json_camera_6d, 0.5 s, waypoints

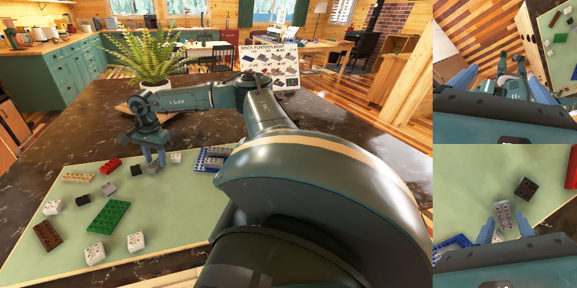R -204 56 650, 0 82 57, -93 -21 29, 46. L -326 40 -106, 0 82 58, 44 -52 73, 110. Base. Head -64 35. Camera 459, 0 -82 -57
{"right": {"position": [-0.204, 0.056, 0.650], "rotation": [-0.359, 0.533, -0.766, -0.933, -0.207, 0.294], "gripper": 0.046}, "left": {"position": [-0.326, 0.040, -0.106], "rotation": [-0.898, -0.253, 0.361, 0.441, -0.517, 0.734], "gripper": 0.110}, "base": [0.000, 0.000, 0.000], "head": [-1.112, 0.611]}

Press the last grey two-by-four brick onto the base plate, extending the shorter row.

{"right": {"position": [-0.204, 0.063, 0.655], "rotation": [-0.359, 0.533, -0.766, -0.933, -0.207, 0.294], "gripper": 0.000}, "left": {"position": [-0.326, 0.040, -0.106], "rotation": [-0.898, -0.253, 0.361, 0.441, -0.516, 0.734], "gripper": 0.110}, "base": [0.000, 0.000, 0.000], "head": [-1.111, 0.611]}
